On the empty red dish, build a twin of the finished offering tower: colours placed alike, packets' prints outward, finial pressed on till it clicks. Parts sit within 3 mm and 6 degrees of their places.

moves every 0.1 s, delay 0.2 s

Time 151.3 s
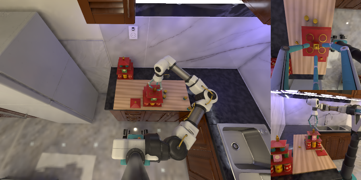C563 R548712364504600499454500411054t500467700i529517700m471517699e614655310

R552515523501466502500
R552523523501464502500
R550531522501464502500
R547538521501467501500
R544549519501476501500
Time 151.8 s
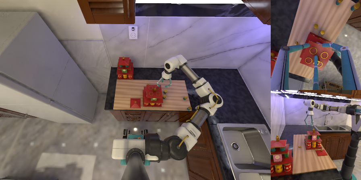C563 R567717372501600499495499400054t500467700i529517700m471517699e620656304

R539558518501486500500e505518492
R532567514
R525571510
R515571506
R509568504
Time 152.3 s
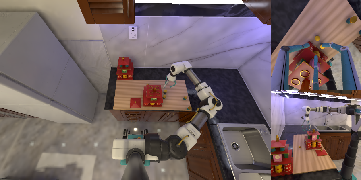C563 R584739380500600499521500402054t500467700i529517700m471517699e623662300

R504556501
R501542500
R499524499
hold
hold
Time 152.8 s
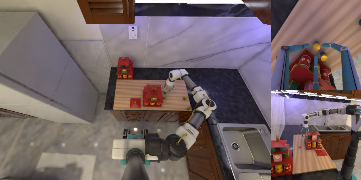C563 R588763382500600500521500402054t500467700i529517700m471517699e620672300

hold
hold
R500506497t500505500i495497500m504498500
R500513496500499500500
R501518496t500505500i495497500m504498500
R500517497t500505500i496497500m504498500
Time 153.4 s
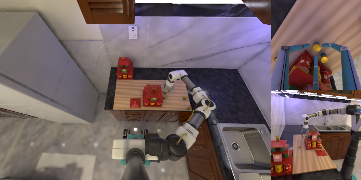C563 R588765382500600500521500402051t500468700i528516700m472516699e620674300

R499513499t500505500i496497500m504498500
R499509498t500505500i495498500m504498500
Rt500505500i495498500m504498500
R499501499t500505500i495498500m504497500
Rt500501500i500499500m504497500
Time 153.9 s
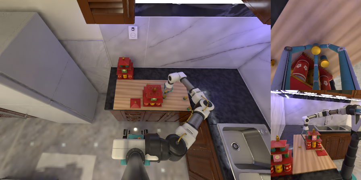C563 R588772381500600500522500402034t500477700i520511700m479513699e619677300

Rt500505498i494496497m505497498
Rt500510496i487492495m511493496
R498497499t500511497m512493496
R498485499
R498470499
R499448499t500509497
R499432498
